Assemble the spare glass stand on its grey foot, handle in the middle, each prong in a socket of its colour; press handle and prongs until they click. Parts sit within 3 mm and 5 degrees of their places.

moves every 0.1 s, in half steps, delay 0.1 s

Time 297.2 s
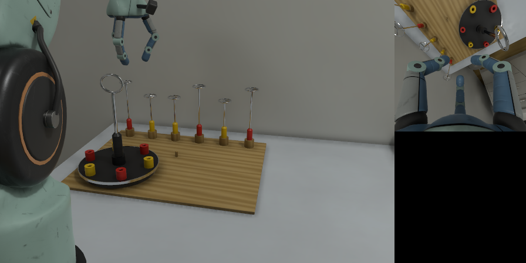C522 R461543471500600500403500475047t500468646i527516646m472516646e457452384

R523562587502502500500
R519568580
R513572567500502498500
R508572551
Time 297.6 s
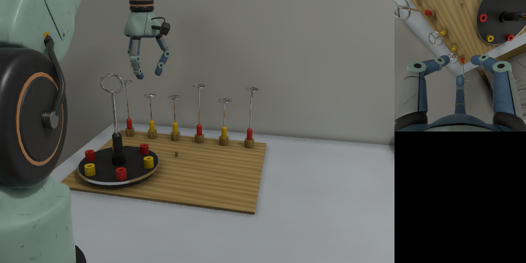C522 R465556489500600499403500476047t500468646i527516646m472516646e459471402

R502558530
R501538514
R501516504
hold
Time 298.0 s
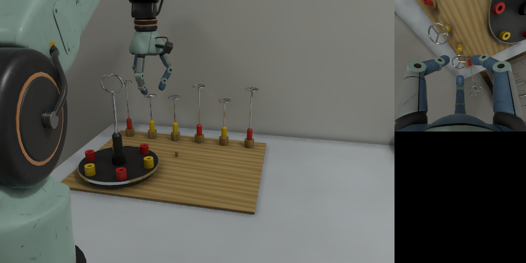C522 R466567494500600499403500477047t500468646i527516646m472516646e460484410

hold
R496510501
R496522503
R496532503
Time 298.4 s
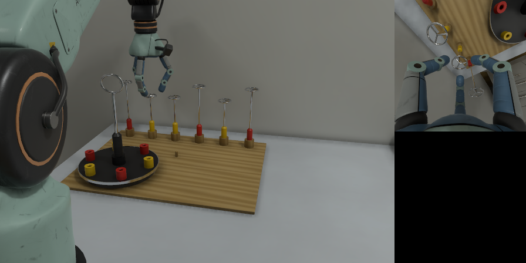C522 R465569494500600499403500477047t500468646i527516646m472516646e460484410

R498534502t500505500i496498500m505498500
R500530500i492495500m508495500
R500524498i497498500m504498500
R500512500t500505500i496498500m504498500
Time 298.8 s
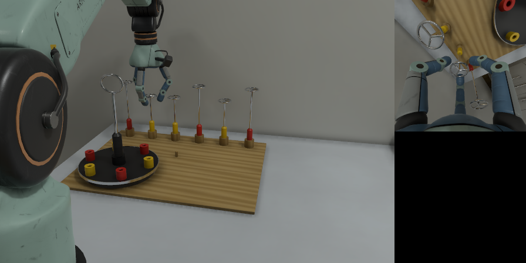C522 R465576495500600499403500477037t500473646i523513646m477513646e460487412

R500504500i497499500m503498500
Rt500502499i496498499m504498499
Rt500502500i498499500m502499500
R500498500t500503499i497498499m503498499
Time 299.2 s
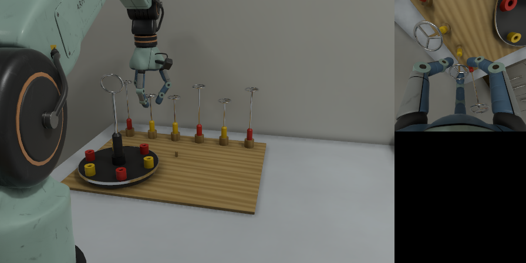C522 R465577494500600499403500477030t500476646i520512646m480511646e460487412

R500496500t500501501i500500501m500500501
R500494500t500502499i497498499m503498499
R500488500t500499501i501500501m499501501
R500478500
